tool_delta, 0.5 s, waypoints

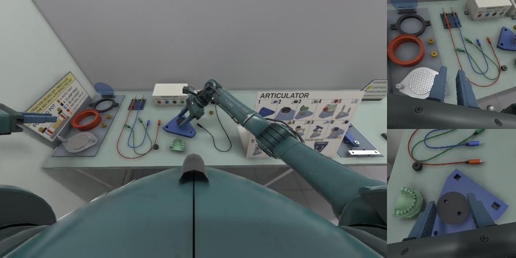R -58 470 425, -67 72 -17, -24 0 97, 52. L -474 311 289, 29 71 64, 91 0 -42, 17. Base. Head 0 52. Camera 543, 0 79 62, 100 0 0

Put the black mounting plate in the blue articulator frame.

R483501519500501500489 L500501500 B500500500
